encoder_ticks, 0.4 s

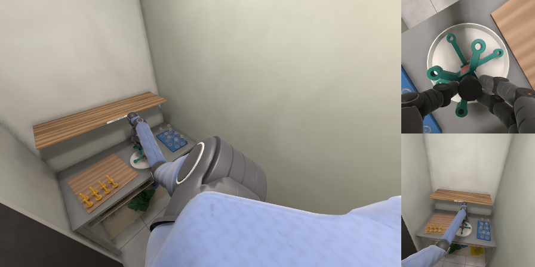R joints 34 23 39 66 -19 -106 -55, 764 -815 973, 1 0 -100, 87 49 1, 28, tips 0 -25 176, 15 26 177, -15 25 177. Torso joints 931. Base. Head -77 38. Camera 75 -93 1759, 18 -76 -62, -97 -23 0
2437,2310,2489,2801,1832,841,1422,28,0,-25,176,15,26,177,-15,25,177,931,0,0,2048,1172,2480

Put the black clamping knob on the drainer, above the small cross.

2411,2323,2401,2815,2099,846,1806,13,0,3,163,15,2,169,-15,3,169,931,0,0,2048,1173,2480
